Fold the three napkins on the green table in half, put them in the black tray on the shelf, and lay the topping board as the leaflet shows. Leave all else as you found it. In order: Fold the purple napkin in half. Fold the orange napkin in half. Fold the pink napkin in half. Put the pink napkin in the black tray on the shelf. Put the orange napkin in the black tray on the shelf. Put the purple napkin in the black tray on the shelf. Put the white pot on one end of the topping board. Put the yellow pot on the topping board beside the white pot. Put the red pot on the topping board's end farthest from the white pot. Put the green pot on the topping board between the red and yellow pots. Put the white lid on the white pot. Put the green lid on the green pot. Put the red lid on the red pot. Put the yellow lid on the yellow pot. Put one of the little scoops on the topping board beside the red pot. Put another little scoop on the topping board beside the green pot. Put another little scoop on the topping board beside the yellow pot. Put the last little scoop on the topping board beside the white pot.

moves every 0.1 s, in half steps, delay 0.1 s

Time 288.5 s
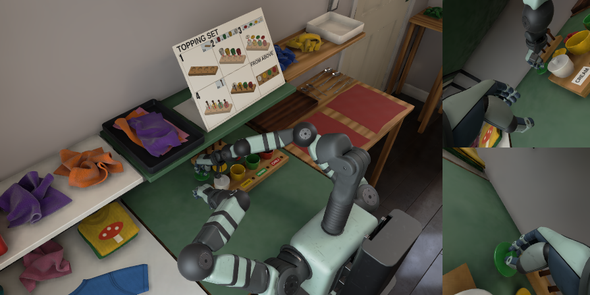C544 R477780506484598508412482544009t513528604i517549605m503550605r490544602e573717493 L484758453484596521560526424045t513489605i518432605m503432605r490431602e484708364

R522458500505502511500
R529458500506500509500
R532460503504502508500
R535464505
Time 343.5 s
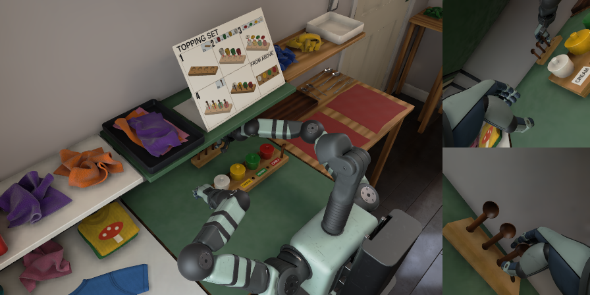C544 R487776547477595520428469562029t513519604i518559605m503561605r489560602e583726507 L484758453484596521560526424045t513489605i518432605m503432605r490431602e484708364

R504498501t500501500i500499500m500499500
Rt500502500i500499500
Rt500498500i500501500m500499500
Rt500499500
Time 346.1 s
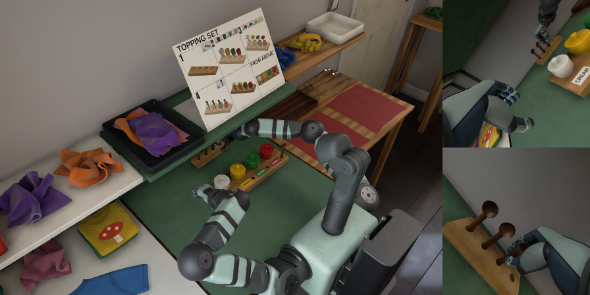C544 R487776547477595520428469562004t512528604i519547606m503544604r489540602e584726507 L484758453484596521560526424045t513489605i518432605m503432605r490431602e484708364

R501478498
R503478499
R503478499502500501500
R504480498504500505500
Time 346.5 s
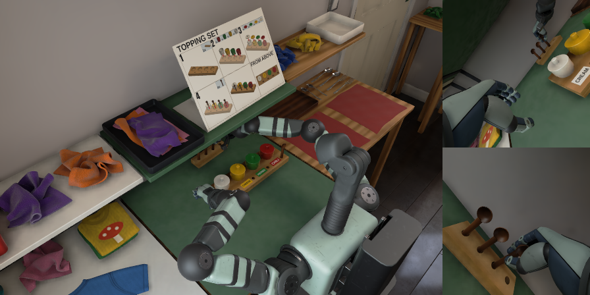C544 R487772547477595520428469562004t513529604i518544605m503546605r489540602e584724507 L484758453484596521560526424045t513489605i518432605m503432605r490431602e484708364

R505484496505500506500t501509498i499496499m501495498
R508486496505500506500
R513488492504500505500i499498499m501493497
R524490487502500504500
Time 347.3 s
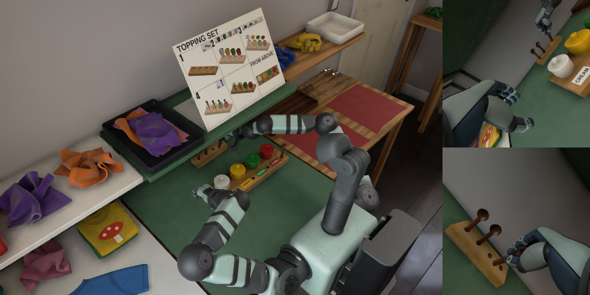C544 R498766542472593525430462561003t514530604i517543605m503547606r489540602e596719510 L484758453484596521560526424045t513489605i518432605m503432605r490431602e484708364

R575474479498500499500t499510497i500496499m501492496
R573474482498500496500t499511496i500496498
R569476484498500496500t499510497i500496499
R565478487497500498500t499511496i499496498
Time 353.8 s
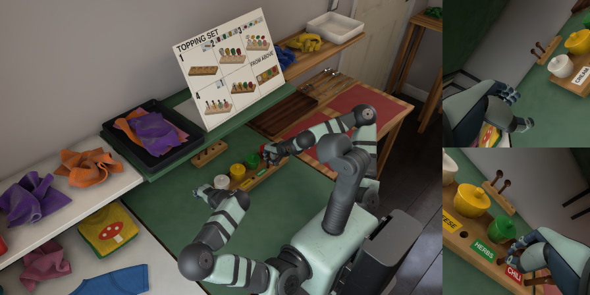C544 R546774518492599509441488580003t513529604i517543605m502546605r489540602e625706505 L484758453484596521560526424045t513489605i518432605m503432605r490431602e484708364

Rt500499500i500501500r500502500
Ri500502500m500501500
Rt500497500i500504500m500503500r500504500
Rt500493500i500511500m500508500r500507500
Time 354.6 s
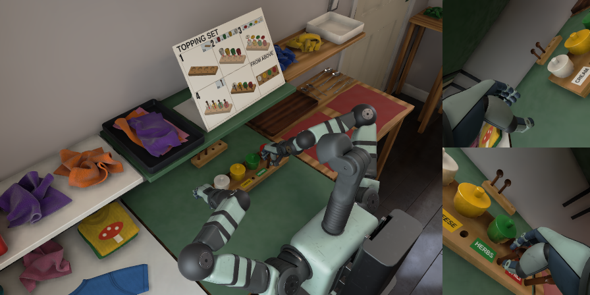C544 R546774518492599509441488580023t513521604i517556605m502557605r489553602e625706505 L485758453484596521560526424045t513489605i518432605m503432605r490431602e484708364

hold
Rr500501500
hold
hold
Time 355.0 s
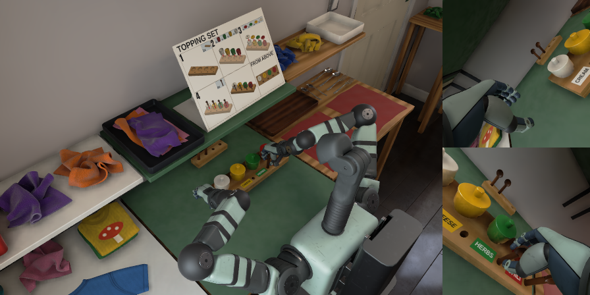C544 R546774518492599509441488580022t513522604i517556605m503557605r489557602e625706505 L485758453484596521560526424045t513489605i518432605m503432605r490431602e484708364

hold
R501492498t500498500i500503500m500503500r500503500
R501482498
R501472498t500495500i500506500m500506500r500506500
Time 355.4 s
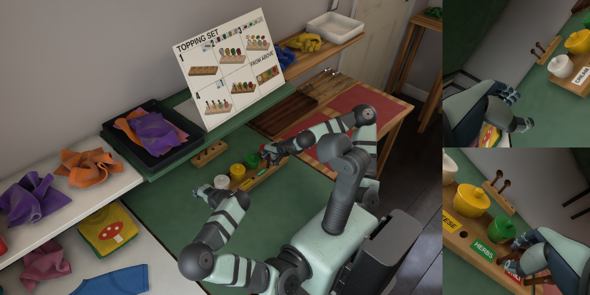C544 R546773518492599509441488580024t513521604i517558605m503558605r489558602e625706505 L484758453484596521560526424045t513489605i518432605m503432605r490431602e484708364

R501464498t500497500i500502500m500502500r500502500
R500454500t500495500i500505500m500504500r500504500
R500450500t500498500i500502500m500502500r500501500
R493452503503494499500t500495500i500505500m500505500r500505500
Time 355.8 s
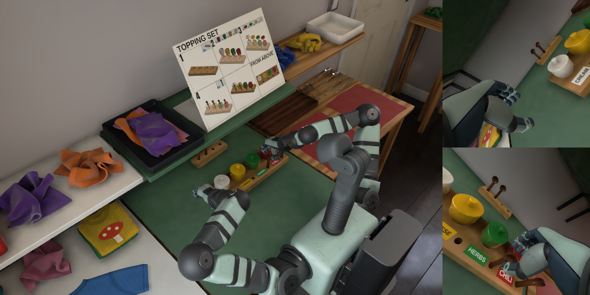C544 R546765518492599509441488580033t513517604i518562605m503562605r489563602e627703502 L485758453484596521560526424045t513489605i518432605m503432605r490431602e484708364

R484458506506488502500
R468476512508484503500
R449492518510480507500
R431502523510480510500
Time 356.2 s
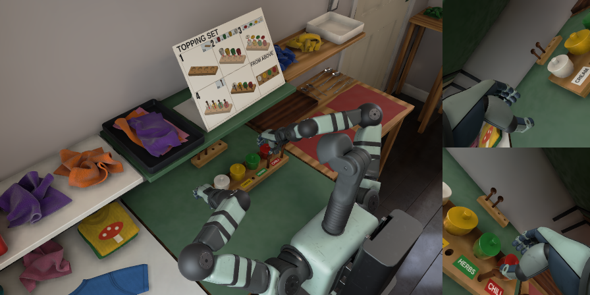C544 R540758520489599512434484574041t513513604i518566605m503566605r489567602e628702501 L485758453484596521560526424045t513489605i518432605m503432605r490431602e484708364

R421504526511480512500e460522523
R420508528511482512500e456526525
R424512530509486511500
R422518531509488511500
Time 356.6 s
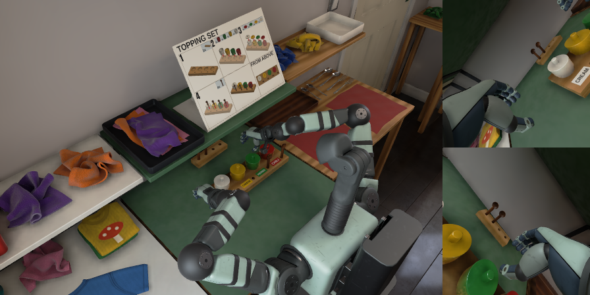C544 R523760526480596518426473562041t513513604i518566605m503567605r489567602e619706505 L484758453484596521560526424045t513489605i518432605m503432605r490431602e484708364

R425522531509490511500
R453516519506494509500
R487506505
R503498499
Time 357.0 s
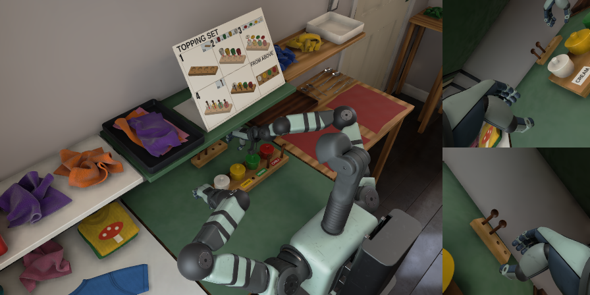C544 R510763532473594521425466556041t513513604i518566605m503567605r489567602e610710508 L484758453484597521560526424045t513489605i518432605m503432605r490431602e484708364

hold
hold
hold
R474516513
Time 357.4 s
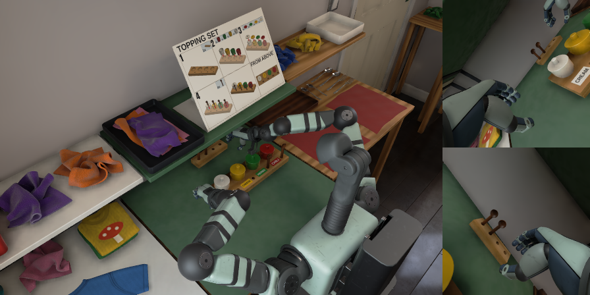C544 R510763532473594521425466556041t513513604i518566605m503567605r489567602e610710508 L484758453484596521560526424045t513489605i518432605m503432605r490431602e484708364

R446532526502500501500
R435538531
R438532530
R441524532
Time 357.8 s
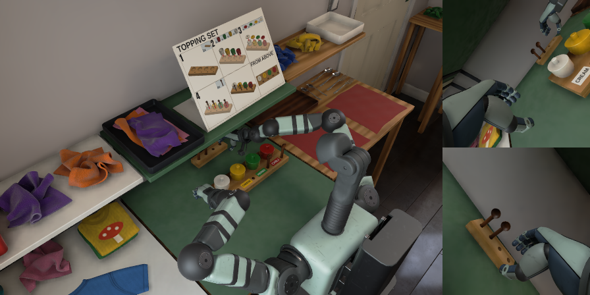C544 R499769537472594521425465556041t513512604i518566605m503567605r489567602e601714509 L484758453484597521560526424045t513489605i518432605m503432605r490431602e484708364

R441518532500500500500
R446514529498500499500
R453512519497500498500t500501500i500499500m500499500r500499500
R466510501t500504500
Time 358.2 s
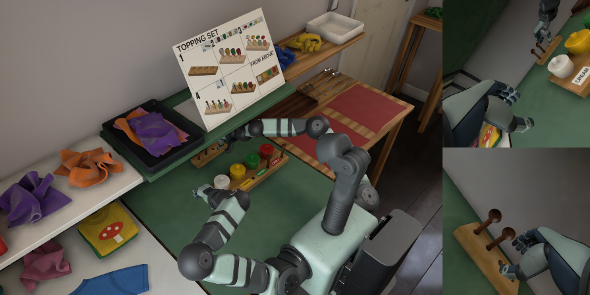C544 R487774544473594520424467556041t513513604i518566605m503567605r489567602e587720507 L484758453484596521560526424045t513489605i518432605m503432605r490431602e484708364

R473508486499500497500t500509499i500496500m500498500r500497500
R475504476t500501500i500498500m500498500e469514486
R477502474t500503500i500498500
R484502484t500497501i500500501
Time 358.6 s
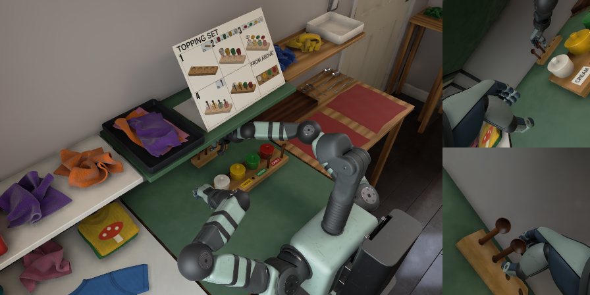C544 R480775540475595519424469557034t513517604i517564605m503565605r489564602e579723503 L484758453484596521560526424045t513489605i518432605m503432605r490431602e484708364

hold
hold
hold
hold
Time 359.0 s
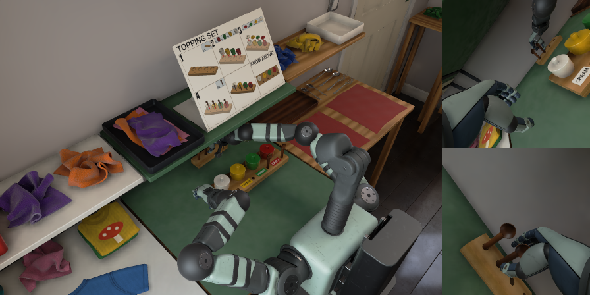C544 R479776539475595519424469557036t513515605i517564606m503564605r489564602e577724502 L484758453484596521560526424045t513489605i518432605m503432605r490431602e484708364

R503498499498500499500
R504498498t500504500i500495500m500497501r500496500
R503500495t500505500m500496501r500495500
Rm500495500
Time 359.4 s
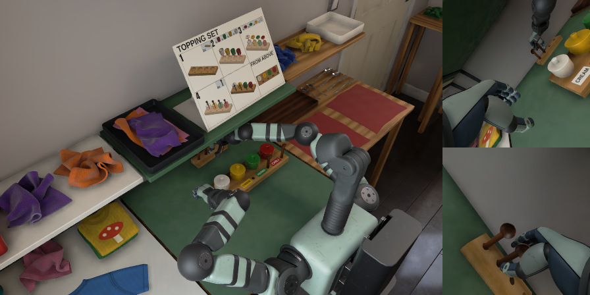C544 R479776539476595518424469557033t513517605i517561606m503563605r489562602e577724502 L484758453484596521560526424045t513489605i518432605m503432605r490431602e484708364

Rt500504499i500496499m500499499
Rt500501500i500499500m500498500
hold
Ri500501500
hold
Rt500502500i500497500m500498500r500498500
Rt500505500i500495500m500494500r500495500
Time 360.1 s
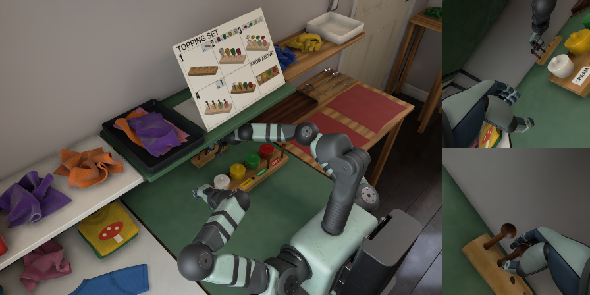C544 R479776539476595518424469557025t513520605i517558605m503559606r489559602e577724502 L484758453484596521560526424045t513489605i518432605m503432605r490431602e484708364

Rt500506500i500495500
Rt500505500i500494500m500494500r500495500
Rt500505500i500494500m500494500r500495500
Rt500505500i500494500m500494500r500495500
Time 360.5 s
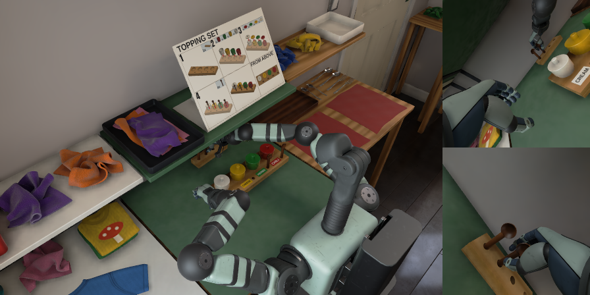C544 R479776539476595518424469557013t513526605i517552606m503552606r489553602e577724502 L484758453484596521560526424045t513489605i518432605m503432605r490431602e484708364

Rt500505500i500494500m500494500r500495500
Rt500501500i500494500r500495500
Rt500504499i500497499m500498499r500493500
Rt501511496i500496497m501498498r500493500
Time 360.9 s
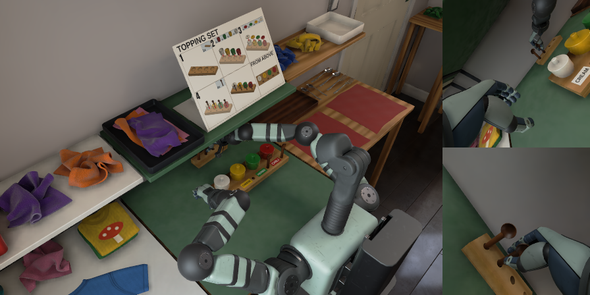C544 R479776539476595518424469557007t513527605i518546606m503547606r489547602e577724502 L484758453484596521560526424045t513489605i518432605m503432605r490431602e484708364

Rt502518494i500495497m501497498
Ri499494497
Rt501514495m500494497
Ri499493497
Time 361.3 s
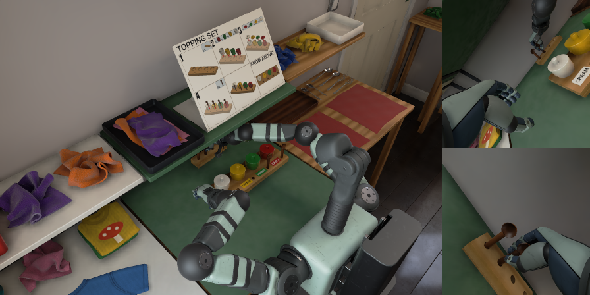C544 R479776539476595518424470557004t513531604i518546605m504548606r489541602e577724502 L484758453484596521560526424045t513489605i518432605m503432605r490431602e484708364

hold
hold
R503490499
R503482499
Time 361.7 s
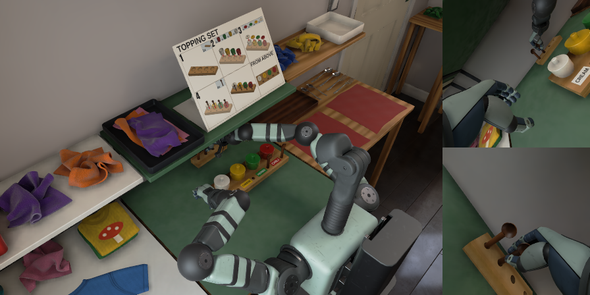C544 R479776539476595518424470557003t513531604i517546605m503548606r489541602e577724502 L484758453484596521560526424045t513489605i518432605m503432605r490431602e484708364

R501476498
R501478498502500501500
R503480499502500504500
R504482498504500505500
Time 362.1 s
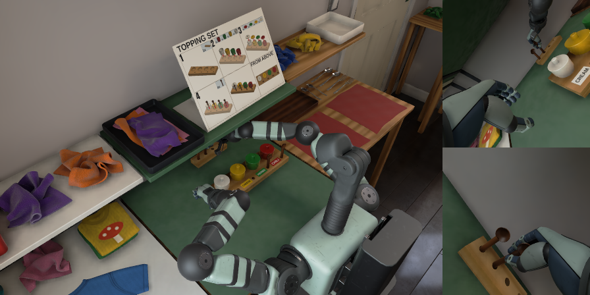C544 R479772539475595519424469557003t513531604i517546605m503548606r489541602e577722501 L484758453484596521560526424045t513489605i518432605m503432605r490431602e484708364

R505484496504500505500
R508484496504500505500
R513486492503500507500
R522490486504500505500
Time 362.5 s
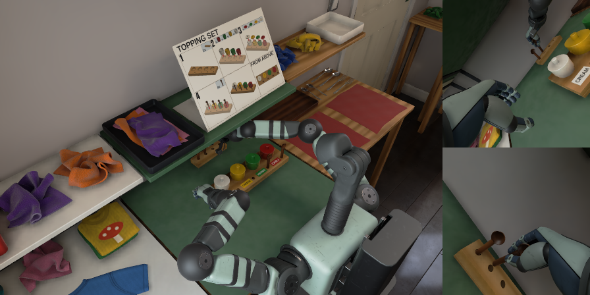C544 R480768538472593522425464556003t514531604i517546605m503548606r489541602e580720502 L484758453484596521560526424045t513489605i518432605m503432605r490431602e484708364

R540490477
R557484467
R565478465t499512496m501493497
R566476468498502499500e555478511
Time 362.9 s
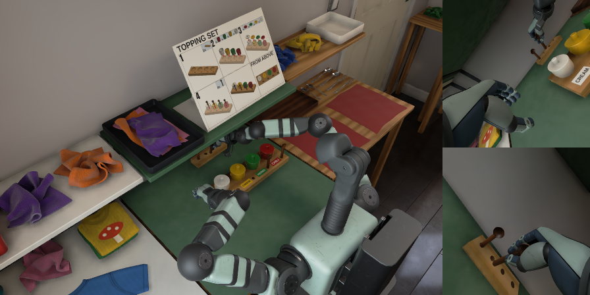C544 R488766533470593523426462555003t514532604i517546605m503548606r489541602e588715504 L484758453484596521560526424045t513489605i518432605m503432605r490431602e484708364

R562476470497502498500
R559476470497502498500
R555474473498502496500
R551476472498504496500
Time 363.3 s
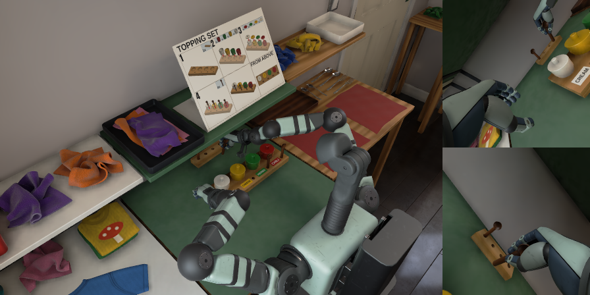C544 R502761527471593522426464557003t513531604i517545605m503548606r489541602e600710505 L484758453484597521560526424045t513489605i518432605m503432605r490431602e484708364

R545478473496504495500
R543480474495502494500
R541484472495502494500
R543490466495504494500
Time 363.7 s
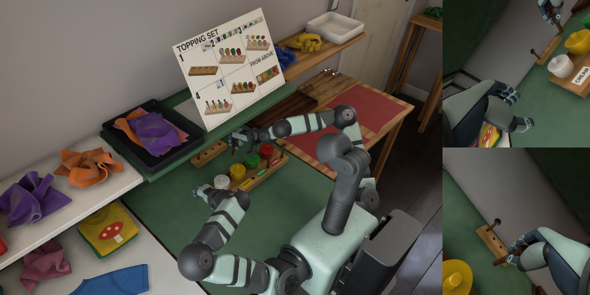C544 R511757521475595520426468559003t513531604i517545605m503548606r489541602e607705504 L484758453484596521560526424045t513489605i518432605m503432605r490431602e484708364

R544496457493504493500
R549502451494504491500
R547508453492504490500
R543510455492504490500e510492492
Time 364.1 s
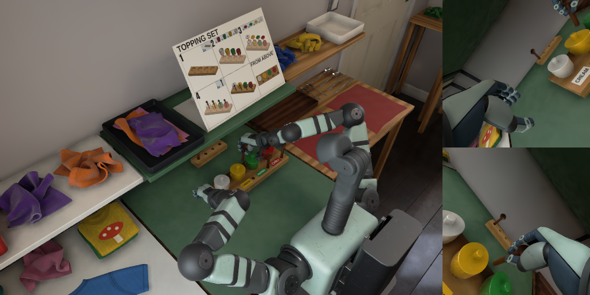C544 R521757512481597517427475563003t513531604i517545605m503548606r489541602e612701501 L484758453484596521560526424045t513489605i518432605m503432605r490431602e484708364

R532514464493504493500
R525520474495504494500i500495498m501492496
R520524478495502494500
R516528480495502494500
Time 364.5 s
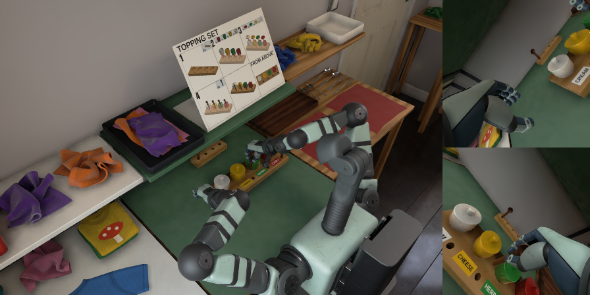C544 R528761505487598513427482566003t513531604i518545605m503548606r489541602e614700499 L484758453484596521560526424045t513489605i518432605m503432605r490431602e484708364

R512532486496502495500
R508534491498500496500
R505522493
hold
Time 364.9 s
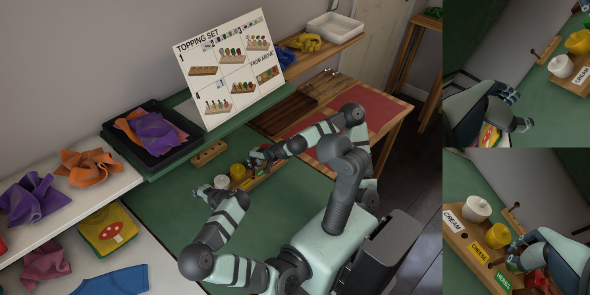C544 R530767502490599510427486567003t513531604i518545605m503548606r489541602e612700500 L484758453484596521560526424045t513489605i518432605m503432605r490431602e484708364

hold
hold
R501502498502500501500
R503504499503500502500
R504506498506500502500
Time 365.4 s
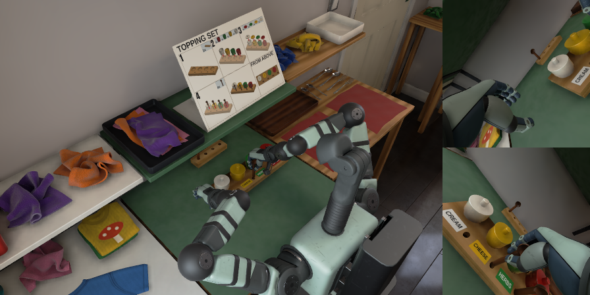C544 R530768502490599510427485567003t513531604i518545605m503548606r489541602e612700500 L484758453484596521560526424045t513489605i518432605m503432605r490431602e484708364

R504506498506500502500
R502506497506500502500
R504506498506500502500
hold
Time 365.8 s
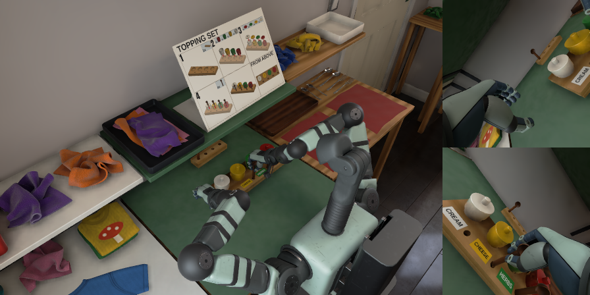C544 R530769502488598514427482566003t513531604i518545605m503548606r489541602e610700499 L484758453484596521560526424045t513489605i518432605m503432605r490431602e484708364

hold
hold
R501502498
R501506498
R501506498
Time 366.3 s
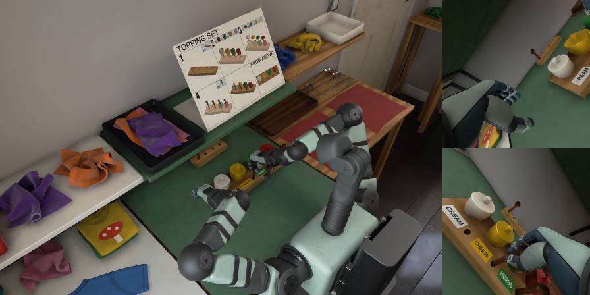C544 R530770502488598516427480566003t513531604i518545605m503548606r489541602e610700499 L484758453484596521560526424045t513489605i518432605m503432605r490431602e484708364

R502506501
R503506499
R503504499
R501502498
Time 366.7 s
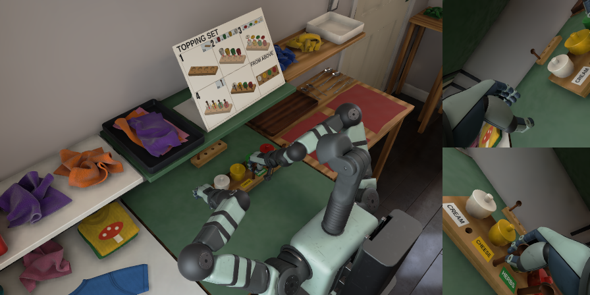C544 R530772502488598516427480566003t513531604i518545605m503548606r489541602e609700499 L484758453484596521560526424045t513489605i518432605m503432605r490431602e484708364

hold
hold
hold
R503502499t500513495i499496499m501491495
R503506499
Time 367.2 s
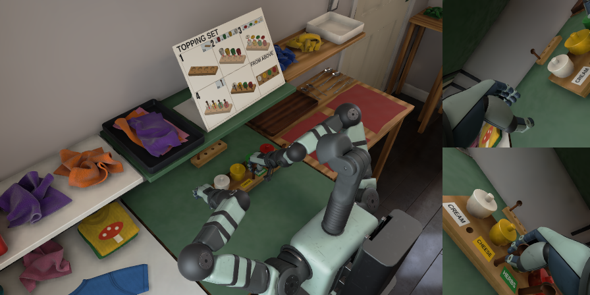C544 R530772502488598516427480566003t513531604i518545605m503548606r489541602e609701499 L484758453484596521560526424045t513489605i518432605m503432605r490431602e484708364

R503508499
R501508498
R501508498
R501508498
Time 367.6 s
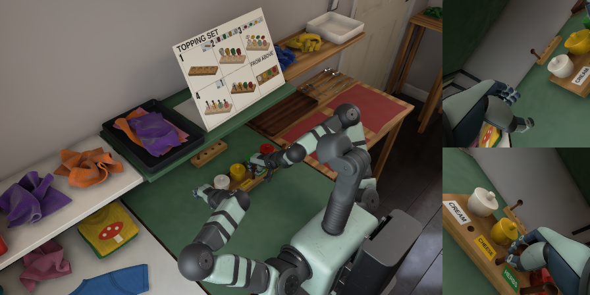C544 R530774502488598516427480566003t513531604i518546605m504548605r489541602e608701500 L484758453484596521560526424045t513489605i518432605m503432605r490431602e484708364

hold
R503502499m500492496
hold
hold
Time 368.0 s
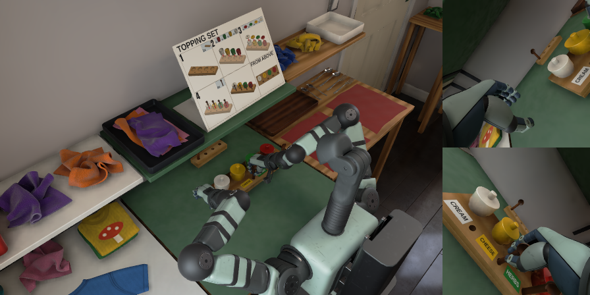C544 R530775502488598516427480566003t513531604i518546605m504548605r489541602e607701500 L484758453484596521560526424045t513489605i518432605m503432605r490431602e484708364

hold
R503500499t500509497i500496499m500493497
Rt500503499i500499500m500498499
Rt500499500i500501500m500501500
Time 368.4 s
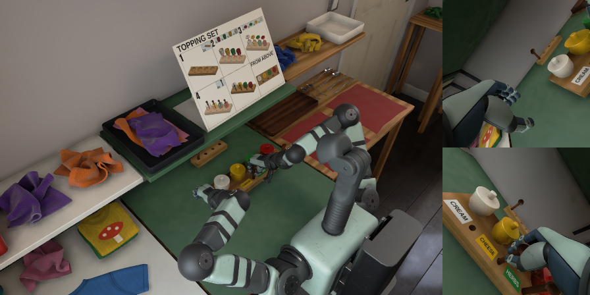C544 R530775502488598516427480566003t513531604i518546605m503548605r489541602e608701500 L484758453484596521560526424045t513489605i518432605m503432605r490431602e484708364

Rr500501500
Rt500499500i500501500m500501500r500502500
Rt500499500i500501500
Rt500497500i500503500m500503500r500504500
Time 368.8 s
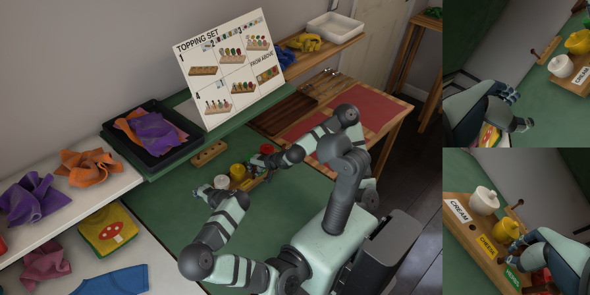C544 R530775502488598516427480566007t513529604i518547605m503550606r489542602e608701500 L484758453484596521560526424045t513489605i518432605m503432605r490431602e484708364

Rt500493500i500508500m501507500r500507500
Rt499493500i500509500m500507500r500512500
Rm500504500r500509500
Rr500508500
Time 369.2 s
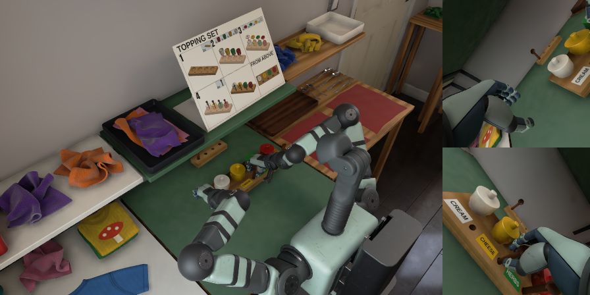C544 R530775502488598516427480566020t513523604i518555605m504557606r489551602e608701500 L484758453484596521560526424045t513489605i518432605m503432605r490431602e484708364

hold
hold
hold
R503490499t500498500i500502500m500502500r500503500
R503482499t500499500i500501500m500501500r500502500
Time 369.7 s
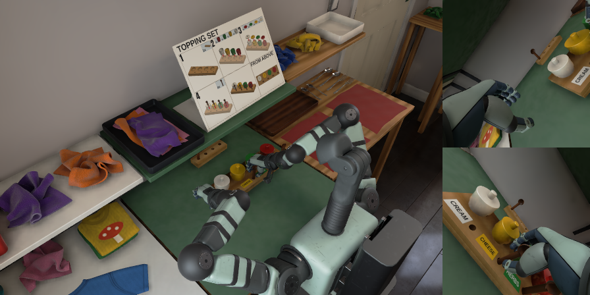C544 R530775502488598516427480566023t512522604i518557605m503557606r489557602e608701500 L484758453484596521560526424045t513489605i518432605m503432605r490431602e484708364

R501472498t500495500i500504500m500505500r500505500
R501464498t500499500i500501500m500501500r500501500
R501454498t500496500i500504500m500504500r500503500
R502448501t500499500i500501500m500501500r500501500e517492493
